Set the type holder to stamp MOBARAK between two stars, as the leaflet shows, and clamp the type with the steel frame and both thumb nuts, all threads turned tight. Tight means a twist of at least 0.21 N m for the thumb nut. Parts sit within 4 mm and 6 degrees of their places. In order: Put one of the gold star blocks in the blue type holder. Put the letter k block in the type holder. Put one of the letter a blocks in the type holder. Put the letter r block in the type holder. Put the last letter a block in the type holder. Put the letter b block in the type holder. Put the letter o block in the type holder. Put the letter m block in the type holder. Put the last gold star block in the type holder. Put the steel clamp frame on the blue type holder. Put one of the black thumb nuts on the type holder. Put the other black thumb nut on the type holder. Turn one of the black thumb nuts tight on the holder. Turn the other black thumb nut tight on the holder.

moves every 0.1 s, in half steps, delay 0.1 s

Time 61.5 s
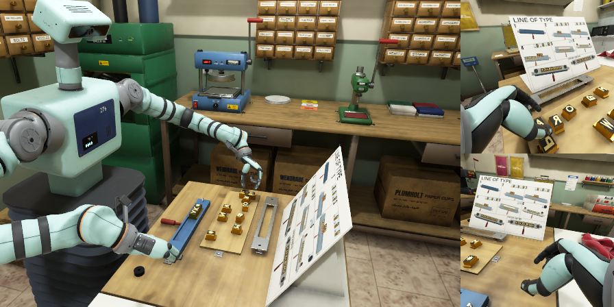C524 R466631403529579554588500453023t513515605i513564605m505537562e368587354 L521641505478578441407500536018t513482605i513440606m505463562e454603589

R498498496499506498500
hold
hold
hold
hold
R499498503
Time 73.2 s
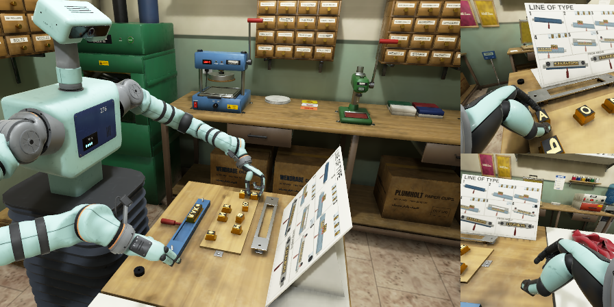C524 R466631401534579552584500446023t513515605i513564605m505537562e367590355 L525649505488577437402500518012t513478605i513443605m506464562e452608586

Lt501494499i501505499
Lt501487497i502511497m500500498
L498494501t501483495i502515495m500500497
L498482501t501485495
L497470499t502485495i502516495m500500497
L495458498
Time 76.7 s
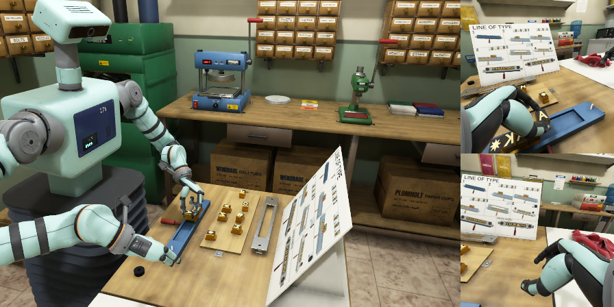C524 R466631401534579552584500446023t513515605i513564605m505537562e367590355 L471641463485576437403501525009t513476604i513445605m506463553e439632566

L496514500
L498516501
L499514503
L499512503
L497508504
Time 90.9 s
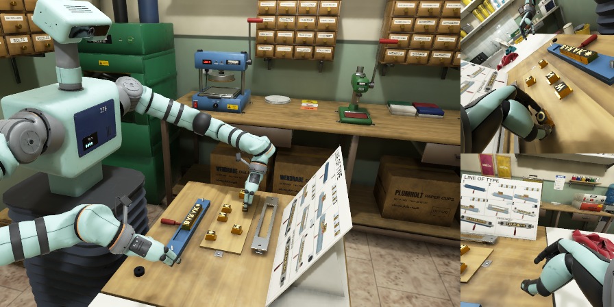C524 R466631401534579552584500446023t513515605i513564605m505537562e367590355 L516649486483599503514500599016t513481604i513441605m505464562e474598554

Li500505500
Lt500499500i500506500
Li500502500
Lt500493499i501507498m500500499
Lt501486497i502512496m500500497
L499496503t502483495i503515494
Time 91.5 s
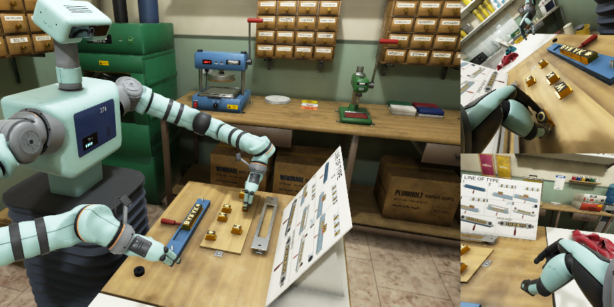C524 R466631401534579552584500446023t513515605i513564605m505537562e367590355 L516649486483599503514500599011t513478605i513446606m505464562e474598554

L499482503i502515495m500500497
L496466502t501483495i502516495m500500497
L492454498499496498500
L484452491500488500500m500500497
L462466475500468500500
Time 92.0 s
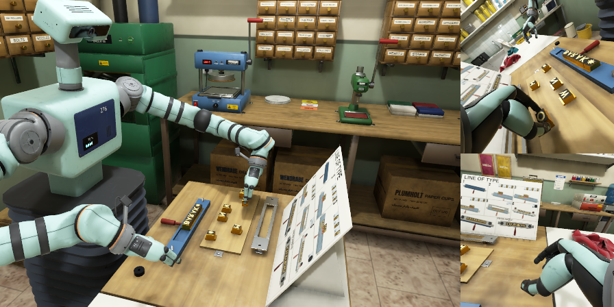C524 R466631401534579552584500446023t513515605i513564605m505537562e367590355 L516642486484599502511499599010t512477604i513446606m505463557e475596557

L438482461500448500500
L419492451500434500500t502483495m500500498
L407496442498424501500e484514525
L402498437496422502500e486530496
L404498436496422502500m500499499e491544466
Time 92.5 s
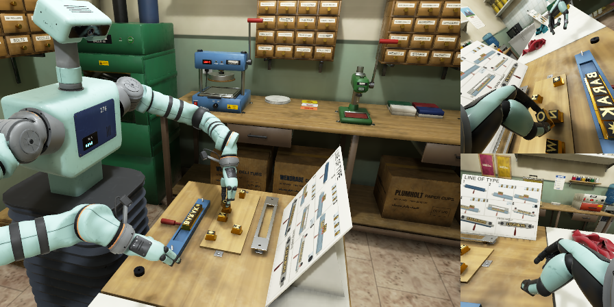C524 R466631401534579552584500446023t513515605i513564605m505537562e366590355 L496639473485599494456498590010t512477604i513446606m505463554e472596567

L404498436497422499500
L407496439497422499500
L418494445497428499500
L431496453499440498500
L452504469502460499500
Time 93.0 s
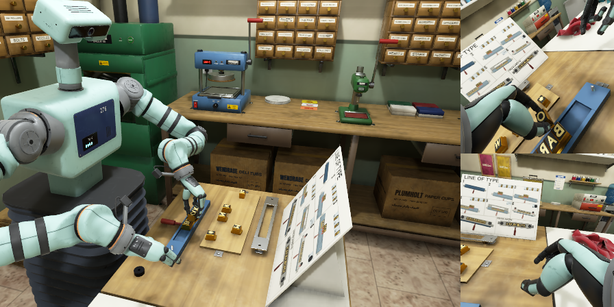C524 R466631401534579552584500446023t513515605i513564605m505537562e367590355 L473639456493598483408500540010t512477604i513446606m505462553e468610548

L474514485502478499500
L488510495
L496502502500498500500
hold
hold
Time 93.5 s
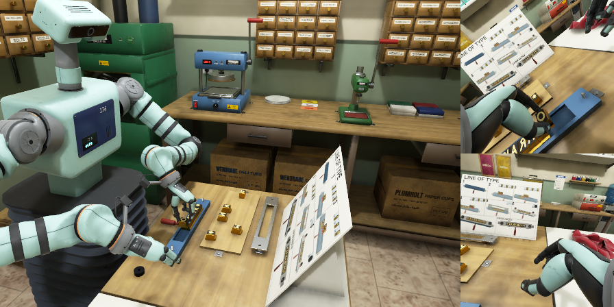C524 R466631401534579552584500446023t513515605i513564605m505537562e367590355 L468641452496598482403500526010t512477604i513446606m505462553e463617537

L499500503500498500500
L499502503499496498500
L499508503
L497514504
L497516504
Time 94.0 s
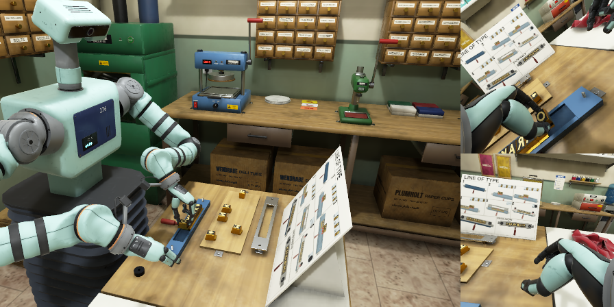C524 R466631401534579552584500446023t513515605i513564605m505537562e367590355 L468643452497598482403501524010t512477604i513446606m505462553e462618537

L499514503
L499510503
L499508503
L499506503
L498504505
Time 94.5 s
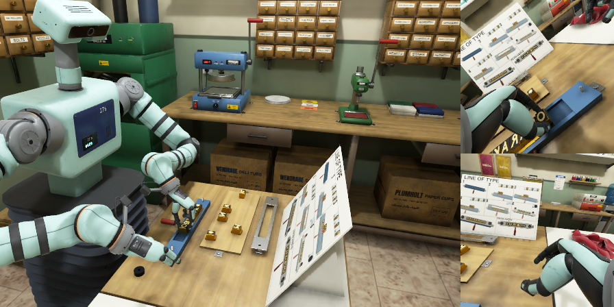C524 R466631401534579552584500446023t513515605i513564605m505537562e367590355 L468647453497598482403501524010t512477604i513446606m505462553e462619538

L499502507
hold
hold
L499500503
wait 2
Lt502487497i502513496
Lt501496499i501504499
L499498503t500501500i500499500
Lt500501500i500499500
L499496503t500502500i500498500
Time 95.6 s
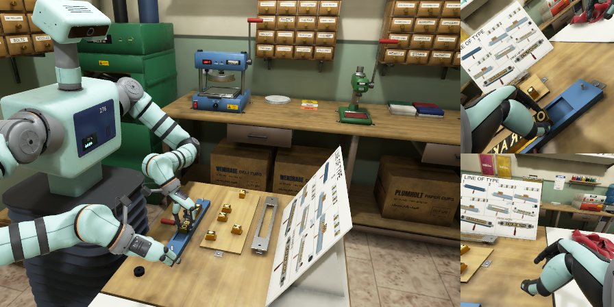C524 R466631401534579552584500446023t513515605i513564605m505537562e367590355 L468648453497598482403501524013t513479605i513445606m505462553e461619539

L499490503t500502500i500498500
L496476502t500505500i500493500m500500501
L499466503498500501500t500507500i500493500m500501505e509490495
L515460506494502501500t500504500m500501506
L535460510489504504500m500501506
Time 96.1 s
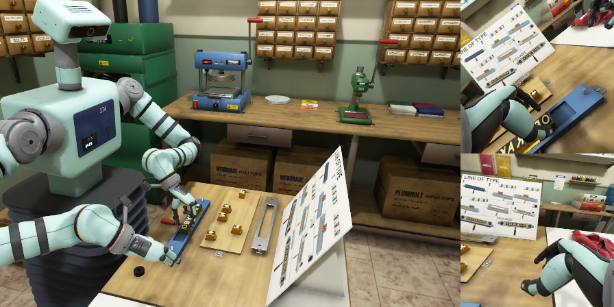C524 R466631401534579552584500446023t513515605i513564605m505537562e367590355 L469643453496598481403501525021t513485605i513438606m505463556e462618539

L568476520477506508500m500500504
L597492527467508511500m500500503
L617500532461510512500
L625500532458512514500
L615498531459512513500
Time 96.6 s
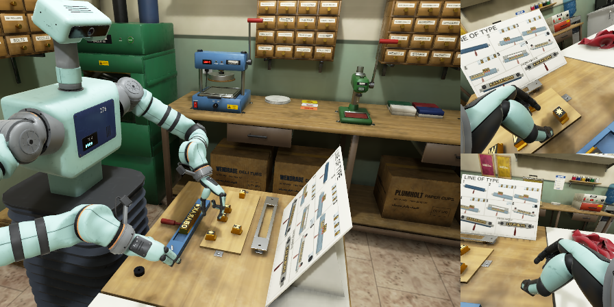C524 R466631401534579552584500446023t513515605i513564605m505537562e367590355 L492639458485589457405499532023t513485605i513436606m505464562e467610556

L599500528465508510500e506472536
L568508520476504506500
L538516511488502502500
L515512506494500501500
hold
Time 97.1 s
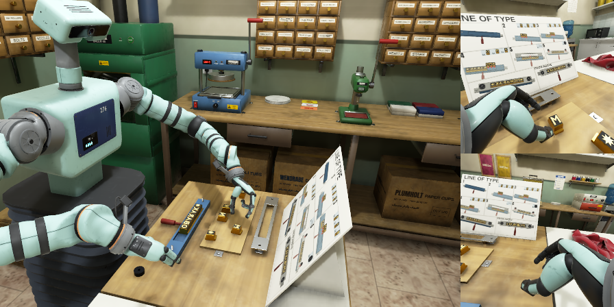C524 R466631401534579552584500446023t513515605i513564605m505537562e367590355 L511641462475576440407500538023t513485605i513436606m505464562e468605564

hold
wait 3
L498498501
hold
hold
L493500490
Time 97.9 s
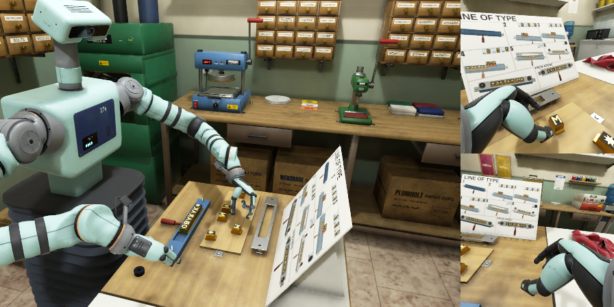C524 R466631401534579552584500446023t513515605i513564605m505537562e367590355 L511642462475576440407500537023t513485605i513436606m505464562e468605564

L489504479
L487508473499500498500
L486512469
L489516481
L494518494
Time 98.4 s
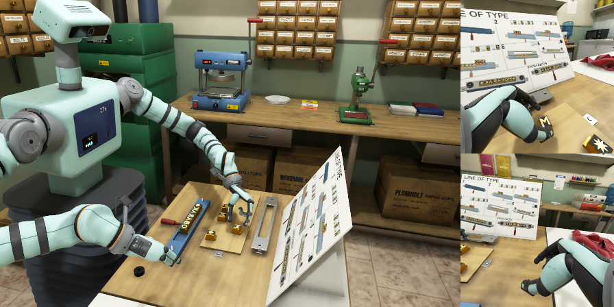C524 R466631401534579552584500446023t513515605i513564605m505537562e367590355 L508644456476576439407500538023t513485605i513436606m505464562e467609560

L497518499
L498516501
L499508503
hold
L498498501
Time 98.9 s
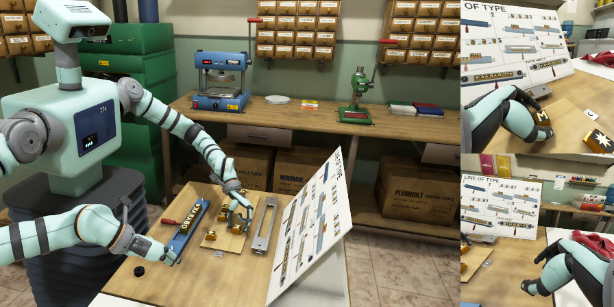C524 R466631401534579552584500446023t513515605i513564605m505537562e367590355 L508649455476576439407501538023t513485605i513436606m505464562e466611558

hold
Lt500497500i500504500
Lt500495500i500506500
Lt500495500i500507500
Lt500495500i500507500
Lt500496500i500507500
Lt500496500i500507500
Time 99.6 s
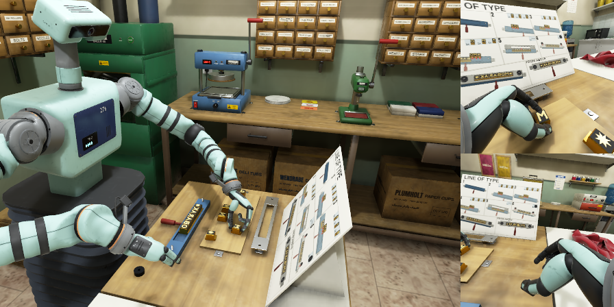C524 R466631401534579552584500446023t513515605i513564605m505537562e367590355 L508649455476576439407501538014t513480605i513444606m505464562e466611558

Lt500498500i500505499
Lt500491498i501510497m500500499
Lt501485495i502515494m500500497
Lt501482495i503516494
L497494504t501481495i503518494m500500497
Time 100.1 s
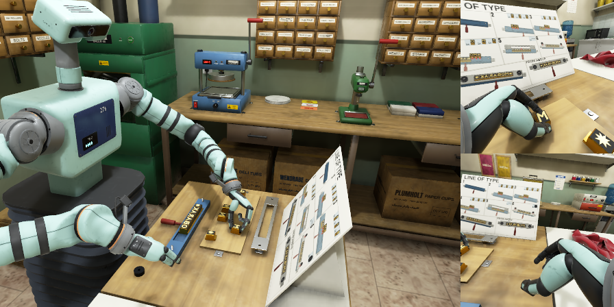C524 R466631401534579552584500446023t513515605i513564605m505537562e367590355 L508649455476576439407501538011t513479605i513447606m505464561e466611558

L497484504m500500497
L498470501t502482495
L496460500i503518493m500500497
L487454500
L466462496498498501500
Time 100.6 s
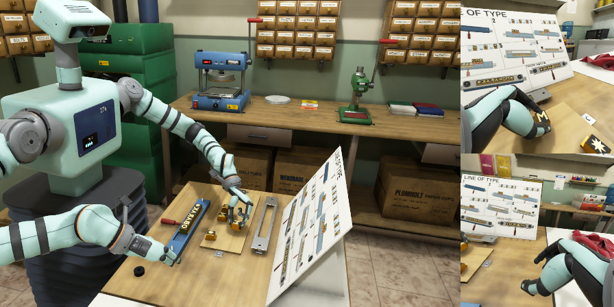C524 R466631401534579552584500446023t513515605i513564605m505537562e367590355 L508644455476576439407501537010t512478605i513447606m506463556e467609559

L441478491498496501500m500500498
L415490490500494500500
L398494485500492500500
L391496484500490500500m500499499
L391498484500490500500e455552479
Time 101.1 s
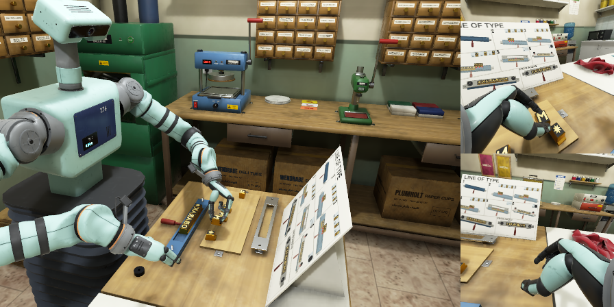C524 R466631401534579552584500446023t513515605i513564605m505537562e367590355 L490639452479575438406501533010t513478605i513448606m506463554e460617559

L406496485500492500500
L424498489500494500500
L449506494
L471512497
L487508500
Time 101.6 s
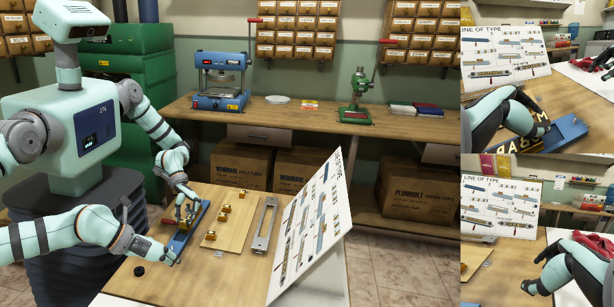C524 R466631401534579552584500446023t513515605i513564605m505537562e367590355 L468639448484576437403501526011t513478605i513448606m506462553e449629554

hold
hold
hold
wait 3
L500496504
hold
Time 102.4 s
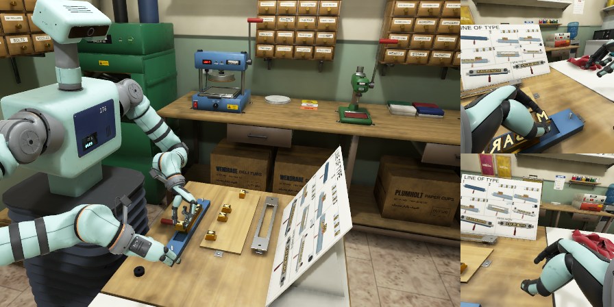C524 R466631401534579552584500446023t513515605i513564605m505537562e367590355 L467641448483576437404501526011t513478605i513448606m506462553e448629554

hold
hold
L499500498501498502500
L499504498504496503500
L500508500504498503500
L498512501
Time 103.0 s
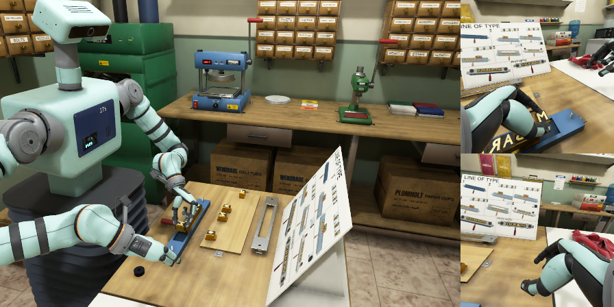C524 R466631401534579552584500446023t513515605i513564605m505537562e367590355 L467642448483576437403499525011t513478605i513448606m506462553e448630553

L498514501
L499514503
L497512504
L497510504
L499506503
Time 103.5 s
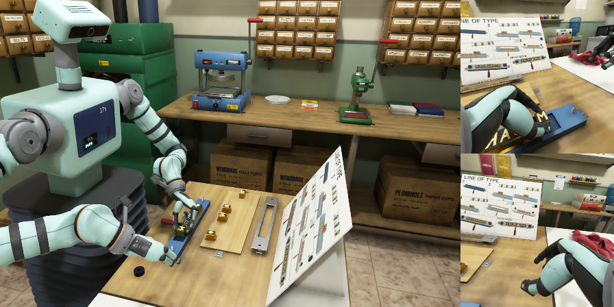C524 R466631401534579552584500446023t513515605i513564605m505537562e367590355 L467646448483577438403498525011t513478605i513448606m506462553e446630553

L500504504
hold
L498500505
hold
L499498503
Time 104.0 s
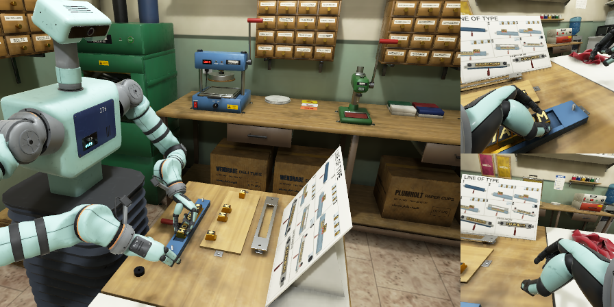C524 R466631401534579552584500446023t513515605i513564605m505537562e367590355 L467648448483577438403498525011t513478605i513448606m506462553e446631554

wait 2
Lt501491498i502509498
Lt499500500i500501500
Lt500501500i500499500
Lt500501500i499499500
L498494501t500502500i499498500
L498490501t500502500i500497500
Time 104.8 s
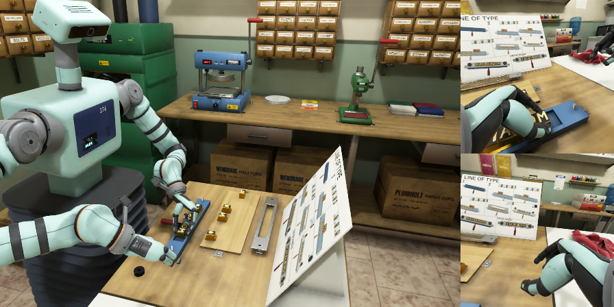C524 R466631401534579552584500446023t513515605i513564605m505537562e367590355 L467648448483577438403498525014t512481605i513446606m506462553e446631554

L499480503t500507499i500490499m500500502e511494499
L499468503t500506499i500491499m500501506e514490497
L510462506t500502500i500494500m500502506e516488496
L524460510499498498500i500498500m500501506e521486500
L549472519499494498500e525482509
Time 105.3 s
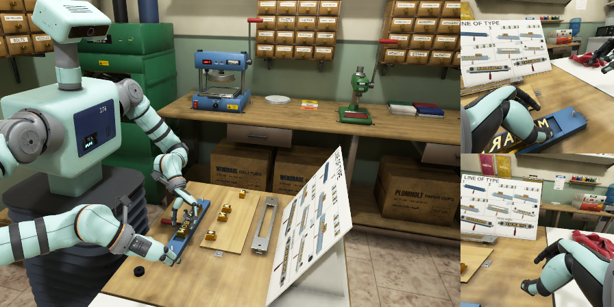C524 R466631401534579552584500446023t513515605i513564605m505537562e367590355 L468642449483577438403498525024t512486604i512436605m506464558e448629554

L572488524499490498500m500499503e525476516
L581496527499490498500
L573498526501492497500
L549508519502494499500
L524514510
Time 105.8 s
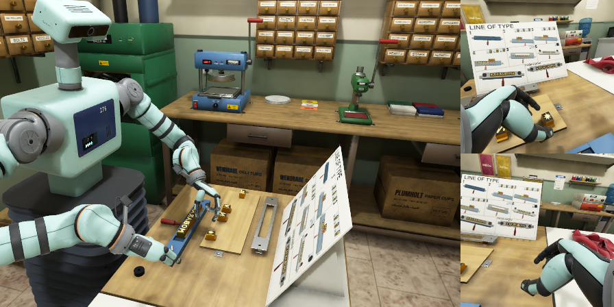C524 R466631401534579552584500446023t513515605i513564605m505537562e367590355 L486639454488577437402500518023t512485605i512436605m506463562e455623558

L507510505499498498500
hold
hold
L499498503
L498498501
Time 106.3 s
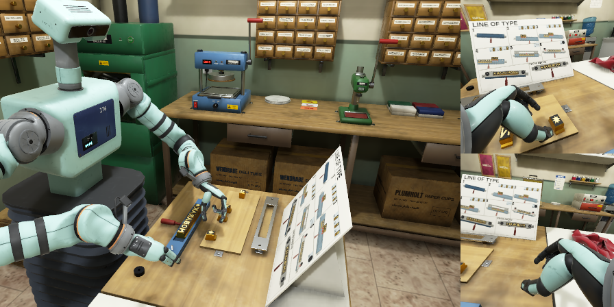C524 R466631401534579552584500446023t513515605i513564605m505537562e367590355 L490641455490577437401500516023t512485605i512436605m506463562e454623558

L497502490
L496504480
L494508472
L494512469
L495516478
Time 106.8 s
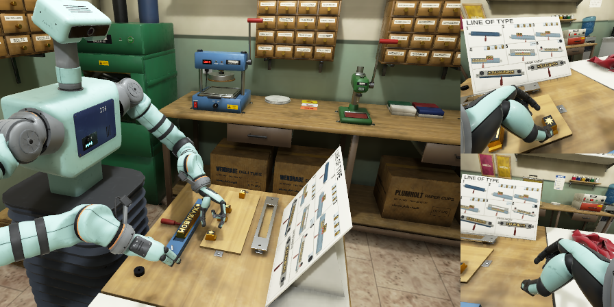C524 R466631401534579552584500446023t513515605i513564605m505537562e367590355 L489644450490577437401500516023t512485605i512436605m506463562e454624554

L495518491
L498518501
L499516503e501500502
L499508503
L499500503
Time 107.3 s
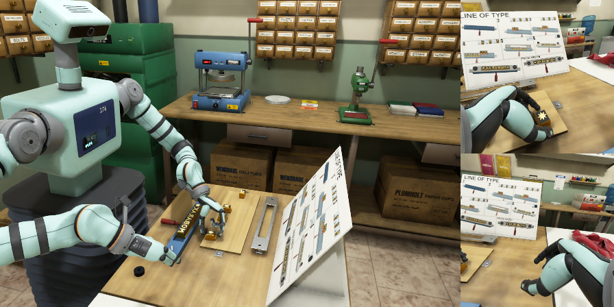C524 R466631401534579552584500446023t513515605i513564605m505537562e367590355 L489649448490577437401500516023t512485605i512436605m506463562e453626551

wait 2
Lt500494500i500506500
hold
Li500506500
Lt500495500i500506500
Lt500495500i500506500
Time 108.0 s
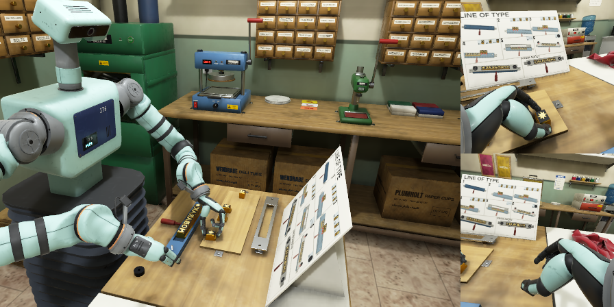C524 R466631401534579552584500446023t513515605i513564605m505537562e367590355 L489649448490577437401500516015t512480605i512441605m506463562e453626552

Lt500495500i500506500
Lt501496499i501504499
Lt501490497i502510497m500500498
Lt502484495i503515494m500500497
Lt501483494i502516494
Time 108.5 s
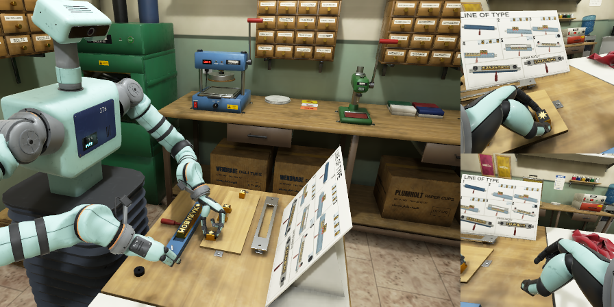C524 R466631401534579552584500446023t513515605i513564605m505537562e367590355 L489649448490577437401500516010t513477605i513446606m506463561e453626552

L499488503t501483494i502517494m500500497
L499474503t501483495
L494460501m500500497
L487450500t502483495
L469458497500504500500
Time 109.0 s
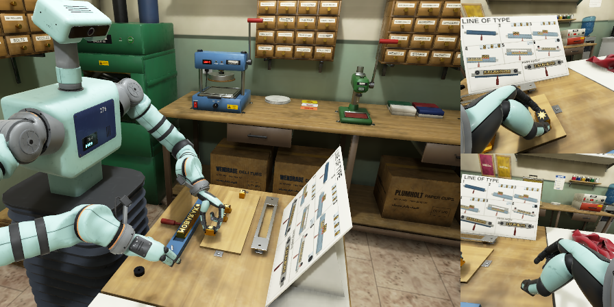C524 R466631401534579552584500446023t513515605i513564605m505537562e367590355 L488643448490577437401500516010t512477604i513446605m506463557e454625551

L438474491500508500500m500500498e493506492
L418488488500510500500e484514491
L413494486500512500500
L428502489500510500500m500500498
L454510495499506503500
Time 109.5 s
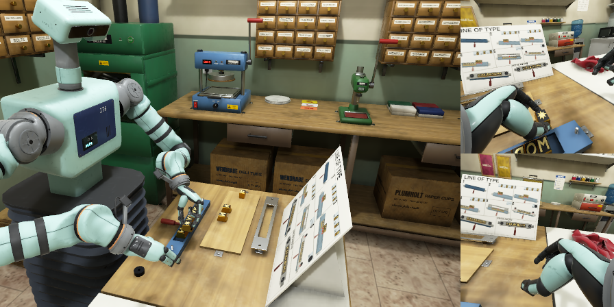C524 R466631401534579552584500446023t513515605i513564605m505537562e367590355 L470639444485577438403501524010t512477604i513446605m506463555e451628549

L478510498
L491504500500502500500
hold
hold
hold
L499500503499500498500
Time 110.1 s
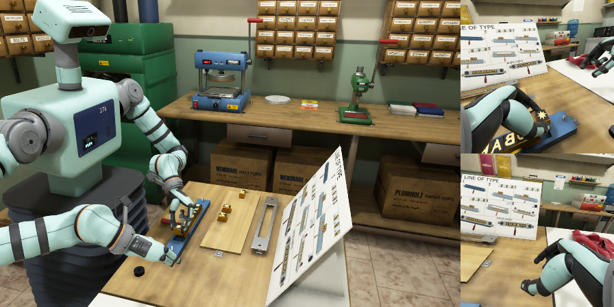C524 R466631401534579552584500446023t513515605i513564605m505537562e367590355 L465641444483577438403500526010t512477604i513446605m506463553e448630548

L499504503498498496500
L497510504
L497514504
L499514503
L499514503
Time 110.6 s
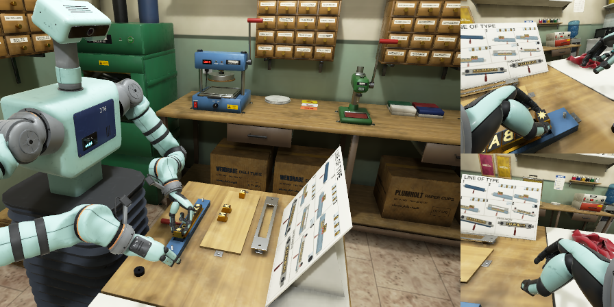C524 R466631401534579552584500446023t513515605i513564605m505537562e367590355 L465644444485577438403502525010t512477604i513446605m506463553e446631549

L499512503
L499508503
L499506503e505498502
L499504503
hold
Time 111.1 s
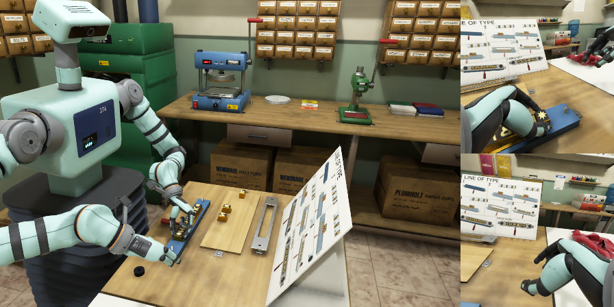C524 R466631401534579552584500446023t513515605i513564605m505537562e367590355 L465648444485577438403502525010t512477604i513446605m506463553e446631550

L499498503
L498500501
hold
L499500503
hold
hold
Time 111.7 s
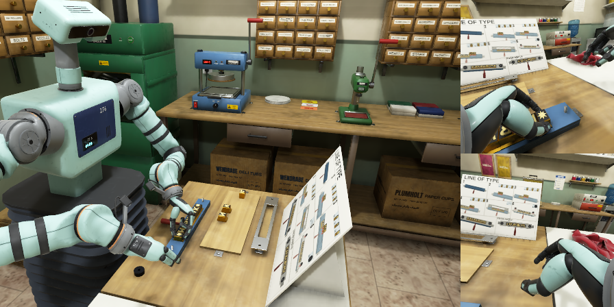C524 R466631401534579552584500446023t513515605i513564605m505537562e367590355 L465648444485577438403502525010t513477604i513446605m506463553e446631550

R513498511500498500500t500497500i500503500 L498498501t501487496i502513496m500499499
R531500519500496500500t500492500i500508500 Lt500496499i501504499m500499500
R552504533500492500500t500489500i500511500 Lt500501500i500499500m500501500
R572508545499488498500 Lt500501500i500499500m500501501
R591510555498486496500 L499494503t500502500i500499500
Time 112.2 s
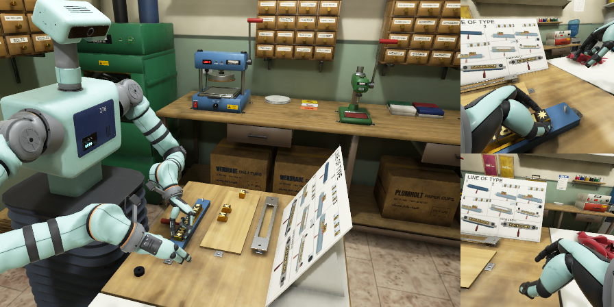C524 R473632405532578553586500448033t513509605i513571606m505537562e374595356 L465648444485577438403502525011t514478604i513445605m506462553e446631550

R604510562498484496500 L499490503t500502500i500498500
R607510567499482498500 L498478501t500506500i500494500m500500501
R610510568498482496500 L499466503t499511500i500489500m500500505
R610510568498484496500 L508460511t499515500i500485500
R607510567498484496500 L523458522t499512500i500487500m499500505
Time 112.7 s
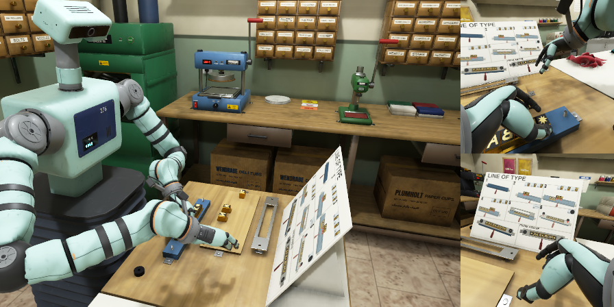C524 R501636421525578557593498463039t513504605i513575605m505537562e404605368 L466644444485577438403501525021t513484604i512438605m506463555e446631549

R593514558498486496500 L549472539m499500504e533470536
R576520547498490496500 L571488555502500499500m500500503e538458557
R546526530499494498500 L587496569m500500502e536452569
R517528511 L597496574501500497500e530448572
R501518502 L598496576m500500501e528444569
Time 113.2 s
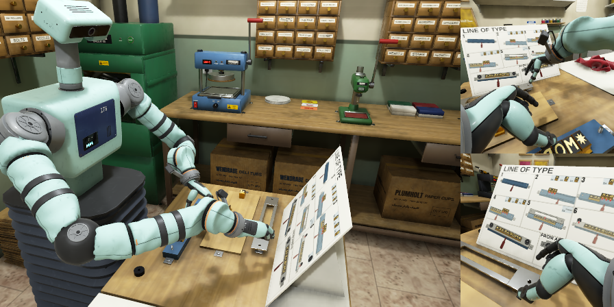C524 R524642435518579559597496475040t513504605i513575605m505537562e425604384 L481639456485577438403502525039t512496604i512425606m505464561e454622561

L597496574
L597496574502500499500
L600496575
L600498575501500497500
L598496576
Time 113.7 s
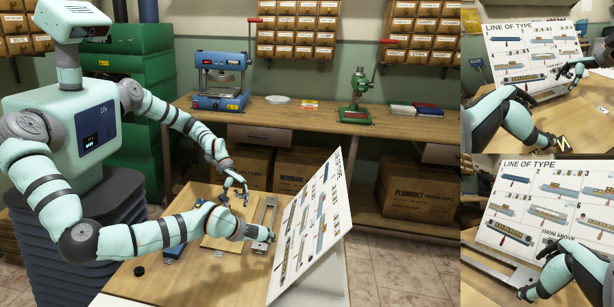C524 R524644435519579559597496474040t513504605i513575605m505537562e426606385 L509639476486578439403503526039t512496604i512425605m505464562e461607577

L597496574
L597498573501500497500
L586502565
L567508552
L538520532502500499500
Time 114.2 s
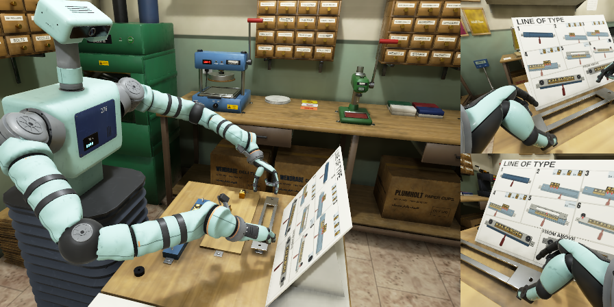C524 R524644435519579559597496474040t513504605i513575605m505537562e426606385 L536639496487578439403504526039t512496604i512425606m505464562e466594580

L514526513
L501516502
hold
L495498498
hold
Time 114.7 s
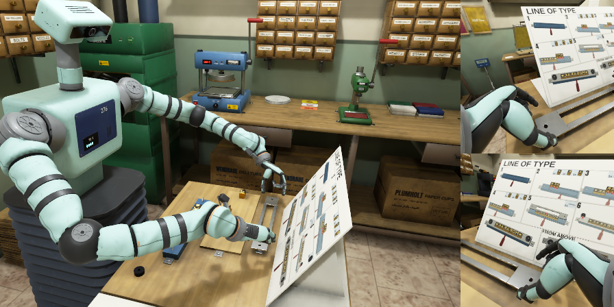C524 R524644435519579559597496474040t513504605i513575605m505537562e425606385 L542644501487579440404504526039t512496604i512425606m505464562e467597577

hold
hold
L496496497
L495494496
hold
hold
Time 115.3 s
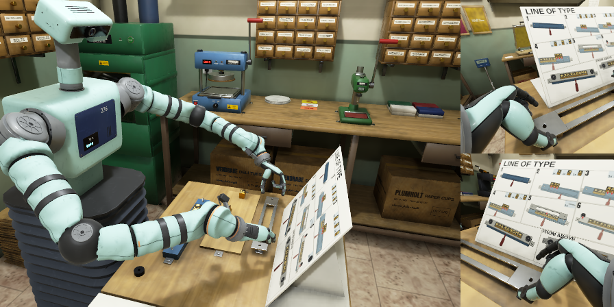C524 R524644435519579559597496474040t513504605i513575605m505537562e426606385 L541644500487579440404504526039t512496604i512425606m505464562e467597577

hold
R497506499499500498500 L499508498
R497516499 L499520498
R497520499 L497522499
R497520499 L498520501
R497518499 L497518499
